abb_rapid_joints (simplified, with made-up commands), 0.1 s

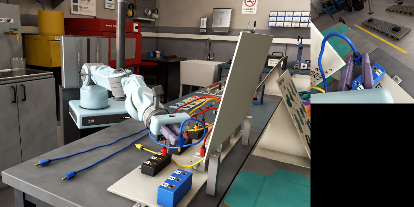R joints -7 85 -74 24 126 23 114, 977 -30 155, 98 3 -21, 3 -100 0, 15. Torso joints 522. Camera 1506 -349 393, -87 43 -24, 43 90 4
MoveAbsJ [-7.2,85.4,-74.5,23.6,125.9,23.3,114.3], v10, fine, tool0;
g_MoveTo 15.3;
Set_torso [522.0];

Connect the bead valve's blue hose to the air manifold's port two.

MoveAbsJ [-6.8,86.0,-76.4,22.4,126.0,23.1,116.4], v100, fine, tool0;
g_MoveTo 0.4;
Set_torso [509.6];
